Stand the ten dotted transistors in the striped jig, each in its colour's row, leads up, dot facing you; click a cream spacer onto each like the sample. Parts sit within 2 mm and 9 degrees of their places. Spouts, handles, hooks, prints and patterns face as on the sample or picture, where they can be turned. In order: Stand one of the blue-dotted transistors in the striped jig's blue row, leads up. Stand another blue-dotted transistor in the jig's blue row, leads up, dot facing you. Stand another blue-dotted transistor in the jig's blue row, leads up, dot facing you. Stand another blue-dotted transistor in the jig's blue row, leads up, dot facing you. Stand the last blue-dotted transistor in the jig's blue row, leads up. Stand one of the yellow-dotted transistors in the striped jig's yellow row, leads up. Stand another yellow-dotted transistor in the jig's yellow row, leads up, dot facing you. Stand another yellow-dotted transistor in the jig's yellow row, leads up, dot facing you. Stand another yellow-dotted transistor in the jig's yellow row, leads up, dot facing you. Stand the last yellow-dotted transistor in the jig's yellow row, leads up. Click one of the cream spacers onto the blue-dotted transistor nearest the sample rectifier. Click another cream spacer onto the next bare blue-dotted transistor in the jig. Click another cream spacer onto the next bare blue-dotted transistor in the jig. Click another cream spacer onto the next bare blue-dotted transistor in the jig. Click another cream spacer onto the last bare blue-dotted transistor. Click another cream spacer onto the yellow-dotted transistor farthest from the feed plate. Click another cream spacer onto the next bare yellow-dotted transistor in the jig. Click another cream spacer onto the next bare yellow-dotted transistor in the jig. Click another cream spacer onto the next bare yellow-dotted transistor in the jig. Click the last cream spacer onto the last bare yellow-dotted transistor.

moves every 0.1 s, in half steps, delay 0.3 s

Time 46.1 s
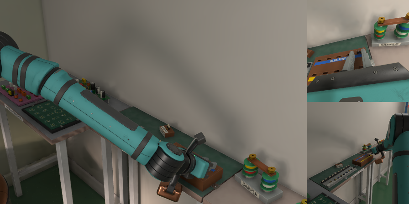C528 R542677481563549560569500428022

R426492571462498536500
R426496571462496537500
R426496573462496537500
R426496573462496537500
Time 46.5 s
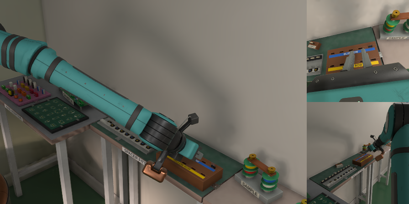C528 R531673489552570549570499429022

R424496573462498536500
R424498573460498536500
R424498573460496536500
R426498573462496537500
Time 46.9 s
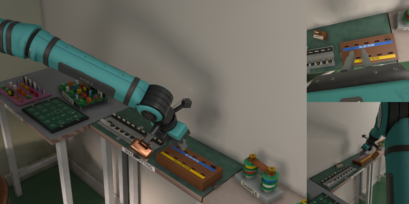C528 R520673500535587534572499430022

R426496573462496537500
R424498573462498537500
R426508573462498537500
R429520568462496537500
